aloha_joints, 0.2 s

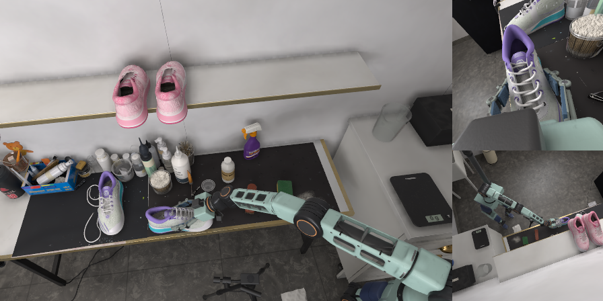R joints 1 96 6 32 75 29 -104, 857 158 42, 62 52 -58, 63 -77 -1, 83. Torso joints 438. Camera 351 435 1205, 38 -47 -80, -79 -61 -2
[0.011, 1.672, 0.102, 0.560, 1.312, 0.509, -1.815, 0.60, 0.438]

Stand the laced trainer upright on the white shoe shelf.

[0.009, 1.670, 0.102, 0.563, 1.311, 0.506, -1.816, 0.53, 0.438]
